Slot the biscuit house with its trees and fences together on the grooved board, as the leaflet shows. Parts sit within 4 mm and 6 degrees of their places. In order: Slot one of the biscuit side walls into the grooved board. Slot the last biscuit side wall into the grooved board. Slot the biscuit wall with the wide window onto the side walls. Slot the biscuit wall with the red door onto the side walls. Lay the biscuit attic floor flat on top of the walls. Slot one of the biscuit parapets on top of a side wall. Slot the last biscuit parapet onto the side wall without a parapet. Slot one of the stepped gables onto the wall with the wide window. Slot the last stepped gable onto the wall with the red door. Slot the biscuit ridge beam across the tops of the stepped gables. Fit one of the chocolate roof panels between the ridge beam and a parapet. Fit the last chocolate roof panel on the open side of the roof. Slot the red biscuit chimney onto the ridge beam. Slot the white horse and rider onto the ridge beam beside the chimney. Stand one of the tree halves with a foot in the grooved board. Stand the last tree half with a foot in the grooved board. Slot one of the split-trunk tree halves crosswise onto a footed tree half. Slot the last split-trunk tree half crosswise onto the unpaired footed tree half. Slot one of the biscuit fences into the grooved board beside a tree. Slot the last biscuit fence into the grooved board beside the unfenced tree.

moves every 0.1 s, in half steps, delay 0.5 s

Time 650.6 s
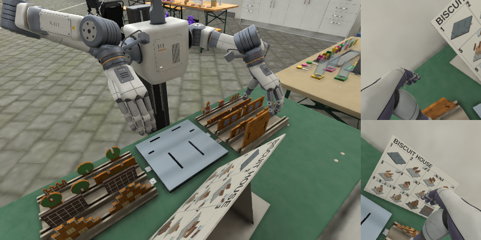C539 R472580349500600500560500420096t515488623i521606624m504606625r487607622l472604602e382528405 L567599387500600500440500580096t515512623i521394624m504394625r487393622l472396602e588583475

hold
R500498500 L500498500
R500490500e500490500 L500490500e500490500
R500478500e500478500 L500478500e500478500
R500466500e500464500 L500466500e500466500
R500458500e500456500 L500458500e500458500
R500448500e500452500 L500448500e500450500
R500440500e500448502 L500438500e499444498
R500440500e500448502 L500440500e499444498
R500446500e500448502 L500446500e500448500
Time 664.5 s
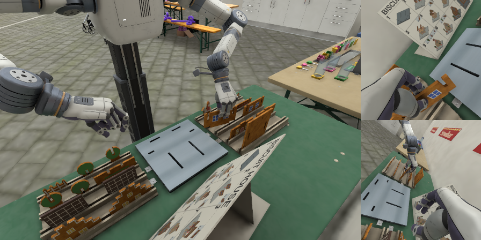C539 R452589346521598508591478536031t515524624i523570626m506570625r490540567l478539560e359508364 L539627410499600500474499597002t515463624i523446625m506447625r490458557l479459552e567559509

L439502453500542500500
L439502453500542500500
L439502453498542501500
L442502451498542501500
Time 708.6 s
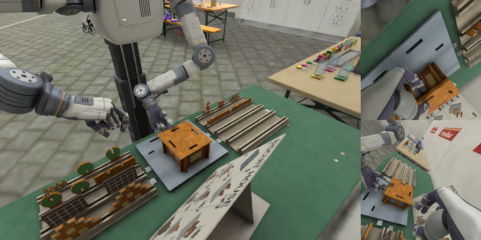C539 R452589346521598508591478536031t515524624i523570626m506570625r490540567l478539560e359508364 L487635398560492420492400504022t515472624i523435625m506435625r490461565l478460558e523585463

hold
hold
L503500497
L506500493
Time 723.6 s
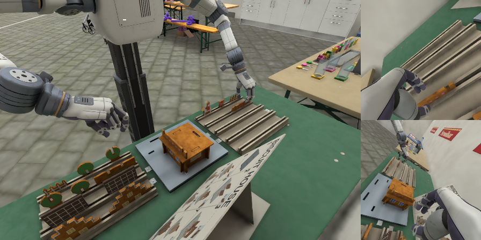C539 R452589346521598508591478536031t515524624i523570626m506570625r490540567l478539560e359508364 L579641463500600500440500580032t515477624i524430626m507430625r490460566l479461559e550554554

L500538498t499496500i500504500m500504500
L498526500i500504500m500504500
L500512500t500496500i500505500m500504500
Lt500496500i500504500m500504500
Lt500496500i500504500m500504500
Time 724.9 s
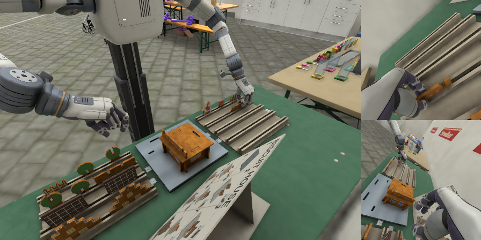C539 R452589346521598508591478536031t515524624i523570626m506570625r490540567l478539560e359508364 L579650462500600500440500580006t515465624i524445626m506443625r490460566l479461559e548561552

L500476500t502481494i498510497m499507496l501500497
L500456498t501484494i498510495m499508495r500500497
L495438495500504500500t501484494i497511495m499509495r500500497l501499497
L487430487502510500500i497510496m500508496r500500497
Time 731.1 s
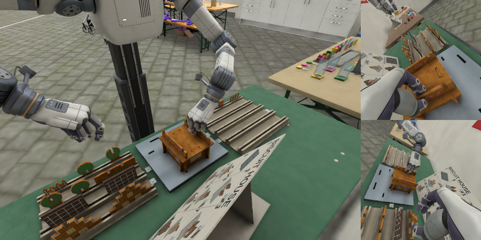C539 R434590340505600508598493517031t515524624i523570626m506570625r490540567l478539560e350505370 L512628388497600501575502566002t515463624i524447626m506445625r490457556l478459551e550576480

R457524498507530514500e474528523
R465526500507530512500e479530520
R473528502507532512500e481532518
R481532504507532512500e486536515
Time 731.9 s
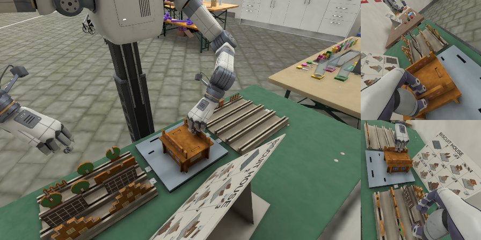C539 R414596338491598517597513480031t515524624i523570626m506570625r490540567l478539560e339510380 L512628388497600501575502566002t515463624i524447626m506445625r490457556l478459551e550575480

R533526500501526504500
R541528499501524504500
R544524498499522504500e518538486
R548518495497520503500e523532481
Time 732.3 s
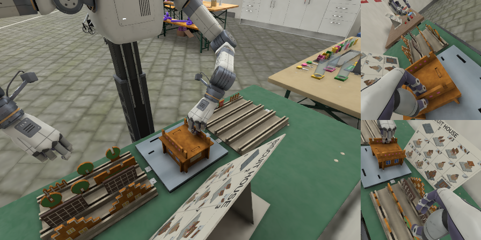C539 R411602339488596524590520462031t515524624i523570626m506570625r490540567l478539560e337517382 L512628388497600501575502566002t515463624i524447626m506445625r490457556l478459551e549575480

R554510490493518503500e528524476
R558508491493518503500e531524474
R560502490491516502500e533520473
R559498487490514500500e533514473
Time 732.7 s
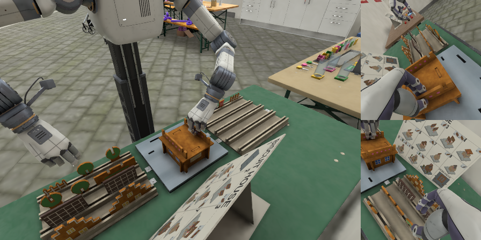C539 R415607339489596527583524450031t515524624i523570626m506570625r490540567l478539560e339526381 L512628388497600501575502566002t515463624i524447626m506445625r490457556l478459551e550576480

R559492485488514499500e533508473
R558490483488512499500e536504471
R556486482486512499500e533498473
R552484481486510497500e533496475
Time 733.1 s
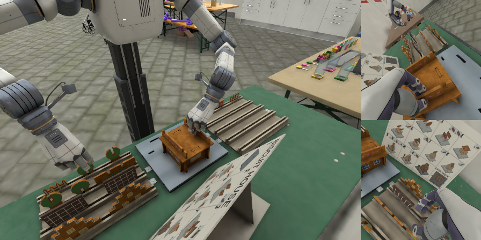C539 R425610338491596527575525439031t515524624i523570626m506570625r490540567l478539560e343531377 L512628388497600501575502566002t515463624i524447626m506445625r490457556l478459551e550576480

R547480482486510497500e530492476
R545478484486508497500e530494478
R541478485486506497500e527490480
R537480484486506497500e523488483
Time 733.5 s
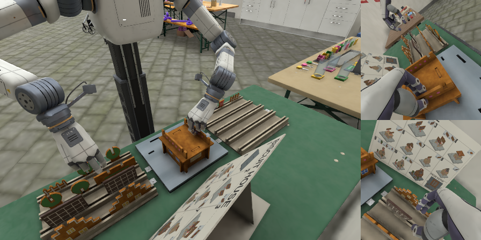C539 R436610336493597521569520430031t515524624i523570626m506570625r490540567l478539560e350533371 L512628388497600501575502566002t515463624i524447626m506445625r490457556l478459551e550576480

R530480485489506495500e522486485
R527482488491504496500e520486486
R521484489493504496500e512490491
R519486490492502498500e510492492
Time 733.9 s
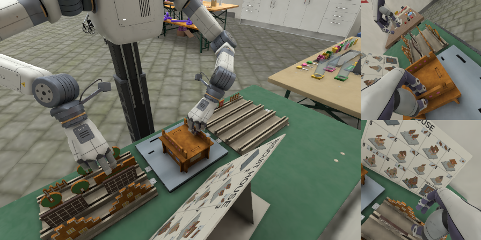C539 R447606331496599512564512424031t515524624i523570626m506570625r490540567l478539560e356532367 L512628388497600501575502566002t515463624i524447626m506445625r490457556l478459551e550576480

R514490493494502499500e510496494
R509494496e507496496
R505496497498502500500e500496498 Li497512495m500505498
hold
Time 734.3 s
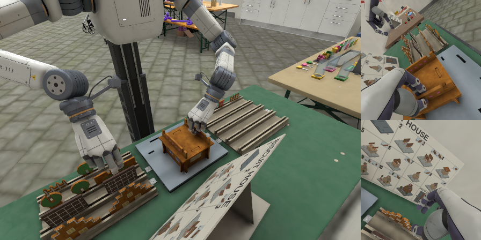C539 R453602328499600504561504421031t515524624i523570626m506570625r490540567l478539560e360530364 L512628388497600501575502566002t515463624i524447626m506445625r490457556l478459551e550575480

hold
hold
R498514500 L500502500t502491497i498507497m500503499
R498528500500498500500 L500500500t500499500i500501500m500501500
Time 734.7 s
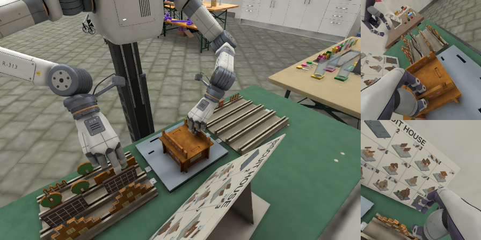C539 R456600327500600501560501420031t515524624i523570626m506570625r490540567l478539560e362529362 L512628388497600501575502566002t515463624i524447626m506445625r490457556l478459551e550576480

R500552500 Lt500502500i500498500m500498500
R500568498 Lt500504500i500496500m500496500
R500582500 Lt500508499i500487500m500490499r500501502l500501501
R500584500 L500496498t500514500i500483500m500487500r500502503l500501503
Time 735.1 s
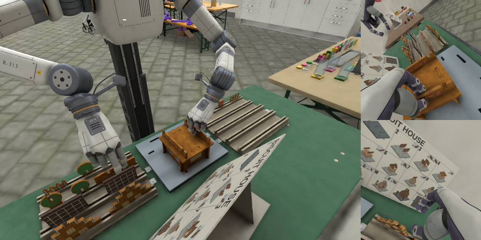C539 R456599327500600500560500420031t515524624i523570626m506570625r490540567l478539560e362529362 L512628388497600501575502566002t515463624i524447626m506445625r490457556l478459551e550576480

R500582500 L500480500t500509500i500488499r501503504
R500578500e523530497 L502458500r500501506l501501505
R500566500 L507436506r500501505l501501504
R500548500 L516424512498498501500t500499500r500500504l500500503e532470514
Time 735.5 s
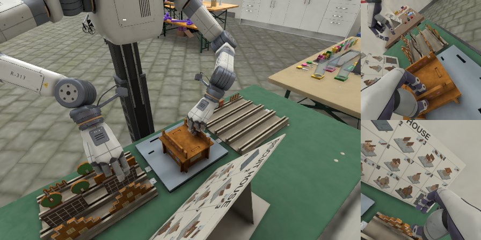C539 R456610327500600500560500420031t515524624i523570626m506570625r490540567l478539560e364532362 L512628388497600501575501566009t515467624i524444626m506442626r490457556l478459551e550576480

R500526502 L534422531495494505500l500500502
R500510500 L554428548492492506500r500500502
L568432559492490506500l501500501
L574434563490490506500l501500501
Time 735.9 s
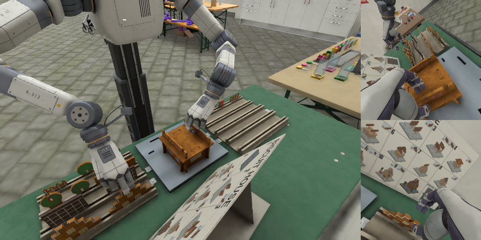C539 R456625327500600500560500420031t515524624i523570626m506570625r490540567l478539560e368538362 L512624388497600501575502566032t515477624i524430625m506430626r490460562l478460556e551575480

L574436563490490508500
L572438562490490508500
L572438562492490508500
L571438564492490508500
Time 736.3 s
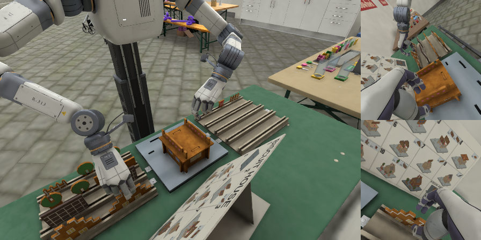C539 R456630326500600500560500420031t515524624i523570626m506570625r490540567l478539560e370541362 L518611392495600498573505568031t515476624i524429625m506430626r490460565l478461558e557569487

L570442562492490506500
L567452557492490506500
L548482540493492504500
L527510523
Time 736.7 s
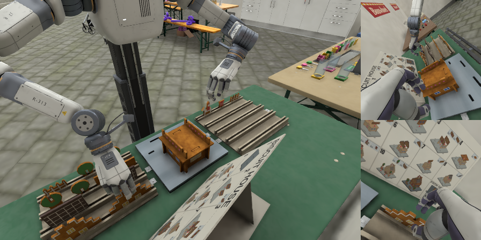C539 R456630327500600500560500420031t515524624i523570626m506570625r490540567l478539560e370541362 L533597405490599490567514573031t515476624i524429625m506430626r490460566l479461559e564563504

L510520509
L504510501
R500500500
hold
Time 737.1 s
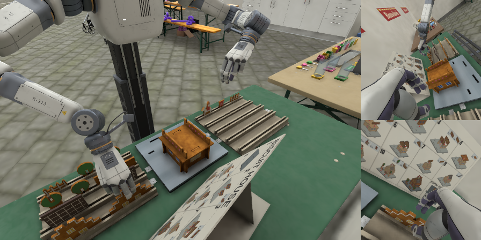C539 R456630327500600500560500420031t515524624i523570626m506570625r490540567l478539560e370541362 L546587416487598484561521576031t515476624i524429625m506430626r490460566l479461559e567555520

hold
R500516502t500505500i500494500m500495500
R500534502502502500500
R501544502t500505500i500493500m500495500
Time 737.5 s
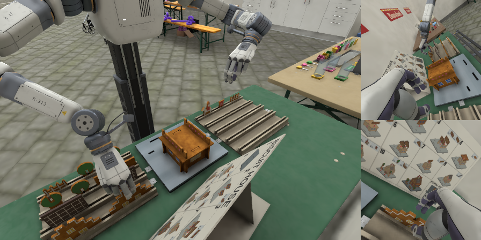C539 R456630326500600500560500420031t515524624i523570626m506570625r490540567l478539560e370541362 L548589418486597482560522577031t515476624i524430625m506430626r490460566l479461559e566554524

R502536500t500504500i500493500m500495500
R500524500t500504500i500494500m500495500
Rt500504500i500493500m500495500
R500504500t500504500i500493500m500495500
Rt500504500i500493499m500495500
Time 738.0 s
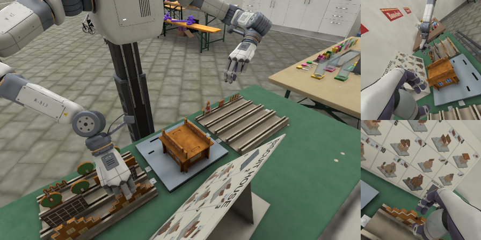C539 R456632327500600500560500420023t515527624i523566626m506566625r490540567l478539560e371543362 L548589418486598483560522577031t515476624i524429625m506430626r490460566l479461559e567554524

Rt500505500i500495499m500494500
Rt499500500i500498499m500494500
R500500500t500502499i499497499m500499499r500500499
Rt500509497i498494498m500498498r500500498l501500499
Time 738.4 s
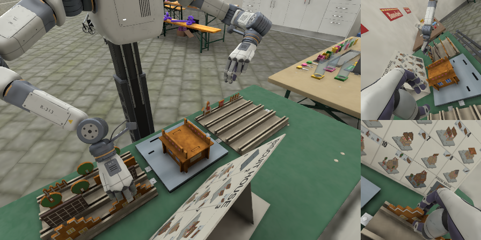C539 R456638327500600501560501420012t515532624i524558626m506560626r490540567l478539560e372545362 L548589418486598483560522577031t515476624i524430625m506430626r490460566l479461559e567554524

Rt501516495i498492497m500496497r500500497l501500497
Rt502519493i498490496m500493496r500500497
R500496500t502518494r500500497l501500497
R500492500r500500497l501501497
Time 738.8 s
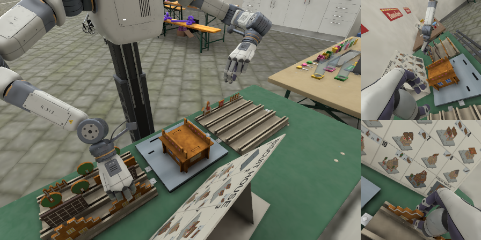C539 R456638327500600501560501420004t515534625i524553626m506554626r490540567l478539560e372546362 L548589418486598483560522577031t515476624i524429625m506430626r490460566l479461559e567554524

R500474500i497490496r500500497
R500456500r500500497l500500498
R502434500m499494497r500500497l500500498
R503422503500500502500
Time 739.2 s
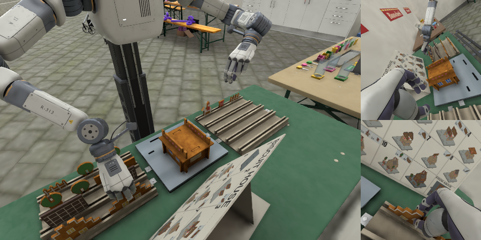C539 R456638327500600501560501420002t515536624i524553626m507553625r490540563l479539557e372546362 L548589418486598483560522577031t515476624i524429625m506430626r490460566l479461559e567554524

R514410511i497490496r500501498l500501498e487458493
R526404521e496460491
R547408534e511468486
R563422546500500500500m499493497r499501499l500501499
